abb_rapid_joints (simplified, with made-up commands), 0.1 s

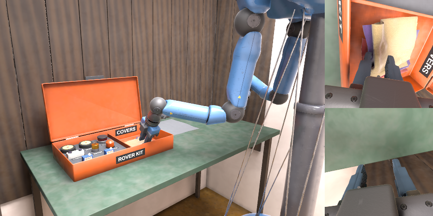R joints 19 6 106 2 -108 -111, 459 -341 103, 8 0 -100, 100 4 8, 50. L joints 50 0 100 21 -81 42, 417 491 61, 48 2 -87, 87 3 48, 28. Torso joints 735. Base. Camera -490 1079 492, 77 -59 -24, -61 -79 1
T_ROB_R: MoveAbsJ [19.1,6.1,105.8,1.7,-107.9,-110.7], v10, fine, tool0;
T_ROB_R: g_MoveTo 50.4;
T_ROB_L: MoveAbsJ [49.9,-0.1,100.4,21.4,-80.6,42.2], v10, fine, tool0;
T_ROB_L: g_MoveTo 27.8;
Set_torso [734.9];
Set_base [0.0,0.0,0.0];

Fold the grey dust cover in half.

T_ROB_R: MoveAbsJ [18.8,6.1,105.7,1.7,-107.8,-110.4], v20, fine, tool0;
T_ROB_L: MoveAbsJ [50.1,-0.1,101.1,21.4,-81.3,42.4], v30, fine, tool0;
